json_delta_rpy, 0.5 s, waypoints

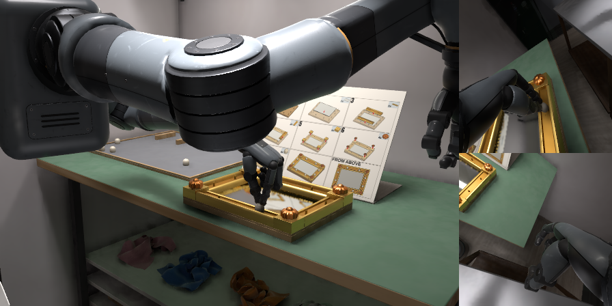R 455 -524 228, -43 -3 -90, 90 8 -43, 28, tips 17 16 108, 27 77 109, 6 44 74, -13 40 66. L 442 -141 67, 1 -1 -100, -53 85 -1, 0, tips 17 -41 124, 24 -53 126, 6 -43 75, -13 -40 66. Base. Camera -112 -860 393, 53 81 -25, 84 -55 1

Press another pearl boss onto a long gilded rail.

{"right": {"position": {"x": 0.1, "y": 0.1, "z": 0.0}, "grip": 0.30, "thumb": {"thumb_x": 0.6, "thumb_y": -0.9, "thumb_z": -0.3}, "index": {"index_x": 0.1, "index_y": -0.2, "index_z": 0.0}, "middle": {"middle_x": 0.0, "middle_y": 0.2, "middle_z": -0.6}, "ring": {"ring_x": -0.2, "ring_y": 0.0, "ring_z": 0.1}}, "left": {"position": {"x": -0.1, "y": 0.5, "z": -6.4}, "rotation": {"roll": 0.0, "pitch": 0.1, "yaw": 0.0}, "thumb": {"thumb_x": 1.5, "thumb_y": -15.5, "thumb_z": -5.8}, "index": {"index_x": -1.3, "index_y": 14.1, "index_z": -6.7}, "middle": {"middle_x": 0.0, "middle_y": -0.1, "middle_z": -5.3}, "ring": {"ring_x": 0.0, "ring_y": 0.0, "ring_z": -4.1}}}
